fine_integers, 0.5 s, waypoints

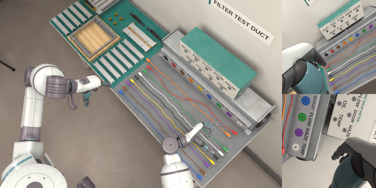R 910 -304 220, 49 -82 -28, 87 47 14, 85, tips 21 -14 152, 22 129 153, 8 55 93. L 605 206 422, 0 0 -100, -100 0 0, 85, tips 22 14 152, 21 -129 153, 9 -54 93. Base. Camera 546 -370 1479, 18 37 -91, 75 -65 -12
91033,-30417,22036,10569,15835,-6060,8538,2141,-1388,15182,2184,12920,15250,841,5460,9267,60492,20617,42198,22216,-22211,-2,8532,2152,1389,15183,2143,-12926,15261,891,-5441,9269,0,0,0

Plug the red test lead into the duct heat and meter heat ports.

85677,-33492,16542,14471,16222,-7759,8522,2124,-1353,15192,2199,12943,15251,845,5440,9323,60514,20620,42164,22214,-22210,-3,8554,2147,1365,15190,2136,-12943,15255,894,-5439,9257,4,-2,0
